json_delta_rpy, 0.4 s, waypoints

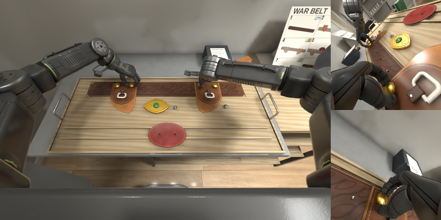R 590 -171 33, -2 0 -100, 95 -30 -2, 25, tips 13 20 105, 21 58 106, 5 57 105, -8 36 47, -18 35 42. L 591 160 33, 2 0 -100, 3 100 0, 25, tips 13 -20 105, 20 -58 105, 6 -57 105, -9 -35 47, -18 -35 43. Base. Head 0 58. Camera 125 0 552, 53 0 -85, 0 -100 0

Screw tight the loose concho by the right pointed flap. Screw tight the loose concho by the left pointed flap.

{"right": {"position": {"x": -0.8, "y": -0.6, "z": 1.3}, "rotation": {"roll": 1.2, "pitch": 0.4, "yaw": 35.5}, "grip": 0.47, "thumb": {"thumb_x": -0.1, "thumb_y": -5.7, "thumb_z": 0.0}, "index": {"index_x": -0.3, "index_y": 7.0, "index_z": -1.0}, "middle": {"middle_x": 0.0, "middle_y": 7.0, "middle_z": 0.0}, "ring": {"ring_x": 0.0, "ring_y": -2.0, "ring_z": 6.4}, "little": {"little_x": 1.0, "little_y": -2.3, "little_z": 5.5}}, "left": {"position": {"x": -1.0, "y": 0.5, "z": 1.9}, "rotation": {"roll": -1.3, "pitch": -0.9, "yaw": 35.4}, "grip": 0.48, "thumb": {"thumb_x": -0.1, "thumb_y": 6.0, "thumb_z": 0.0}, "index": {"index_x": 0.0, "index_y": -6.0, "index_z": 0.0}, "middle": {"middle_x": 0.0, "middle_y": -7.0, "middle_z": 0.0}, "ring": {"ring_x": 0.0, "ring_y": 1.1, "ring_z": 6.3}, "little": {"little_x": 1.0, "little_y": 2.4, "little_z": 5.3}}}
